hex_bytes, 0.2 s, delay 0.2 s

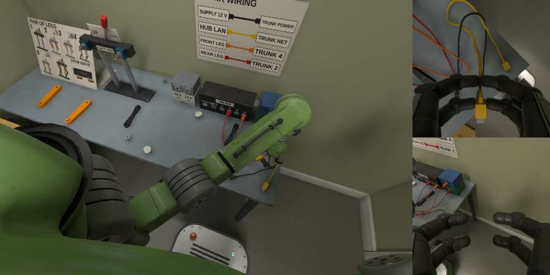R 555 383 202, -9 64 76, 99 0 12, 32, tips 18 -24 131, 18 24 131, -18 24 131, -18 -24 131. L 214 594 296, 1 100 0, 34 0 -94, 0, tips 18 5 130, 18 -9 129, -18 -14 130, -18 14 130. Base. Camera 1494, 0 84 54, 100 0 0

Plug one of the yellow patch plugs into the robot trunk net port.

800800800800800800C0980080080080080080080080080080080080077073673C8037EC9C6FFA800800800800800800800800800800800800800800800
